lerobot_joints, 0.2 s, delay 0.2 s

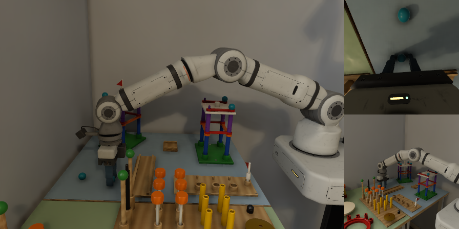R joints -13 65 52 0 64 12, 765 163 6, -1 0 -100, 2 -100 0, 37. Torso joints 404. Camera 585 856 433, 0 -96 -29, -100 -1 4
{"j1.pos": -13.0, "j2.pos": 64.8, "j3.pos": 52.0, "j4.pos": 0.1, "j5.pos": 63.6, "j6.pos": 11.9, "grip.pos": 34, "t1.pos": 403.8}

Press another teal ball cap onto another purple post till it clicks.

{"j1.pos": -13.0, "j2.pos": 64.8, "j3.pos": 51.8, "j4.pos": 0.1, "j5.pos": 63.7, "j6.pos": 11.9, "grip.pos": 0, "t1.pos": 403.8}
